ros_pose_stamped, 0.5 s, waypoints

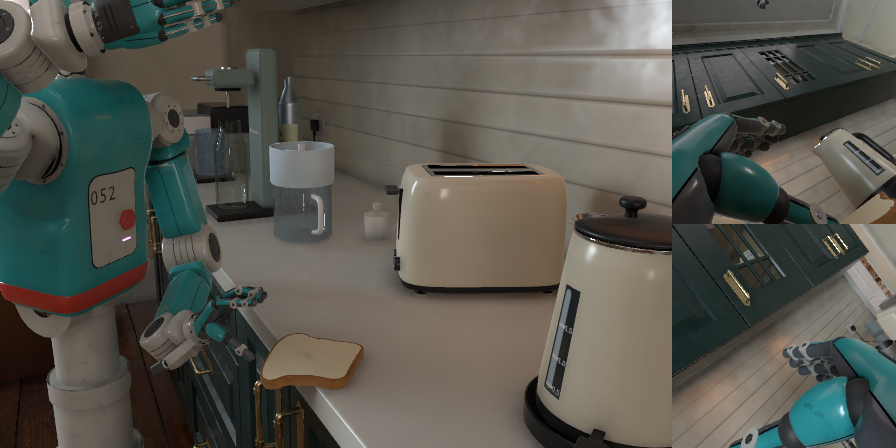R 331 -155 426, 44 88 17, 87 -46 18, 63, tips 10 -8 81, 14 69 82, 3 70 83, -8 70 80, -19 69 68. L 307 -41 49, 98 -16 -14, -14 2 -99, 63, tips 10 8 81, 14 -69 82, 3 -70 83, -8 -70 80, -19 -69 68. Camera 648 -649 371, -34 90 -26, 94 35 0
right_pose: {position: {x: 0.3306, y: -0.1549, z: 0.4263}, orientation: {x: -0.513, y: -0.387, z: -0.684, w: 0.344}}
right_gripper: {position: 0.0634}
right_thumb: {thumb_x: 0.0098, thumb_y: -0.0076, thumb_z: 0.0813}
right_index: {index_x: 0.0139, index_y: 0.0694, index_z: 0.0821}
right_middle: {middle_x: 0.0026, middle_y: 0.0698, middle_z: 0.0827}
right_ring: {ring_x: -0.0083, ring_y: 0.0701, ring_z: 0.0803}
right_little: {little_x: -0.0186, little_y: 0.0686, little_z: 0.0676}
left_pose: {position: {x: 0.3069, y: -0.0410, z: 0.0485}, orientation: {x: -0.492, y: 0.574, z: -0.500, w: 0.423}}
left_gripper: {position: 0.0634}
left_thumb: {thumb_x: 0.0101, thumb_y: 0.0076, thumb_z: 0.0814}
left_index: {index_x: 0.0139, index_y: -0.0694, index_z: 0.0821}
left_middle: {middle_x: 0.0026, middle_y: -0.0698, middle_z: 0.0827}
left_ring: {ring_x: -0.0083, ring_y: -0.0702, ring_z: 0.0802}
left_little: {little_x: -0.0186, little_y: -0.0687, little_z: 0.0676}

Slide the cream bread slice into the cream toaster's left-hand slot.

right_pose: {position: {x: 0.3309, y: -0.1550, z: 0.4262}, orientation: {x: -0.513, y: -0.388, z: -0.684, w: 0.344}}
left_pose: {position: {x: 0.3007, y: -0.0426, z: 0.0101}, orientation: {x: -0.457, y: 0.556, z: -0.536, w: 0.442}}
left_thumb: {thumb_x: 0.0102, thumb_y: 0.0076, thumb_z: 0.0816}
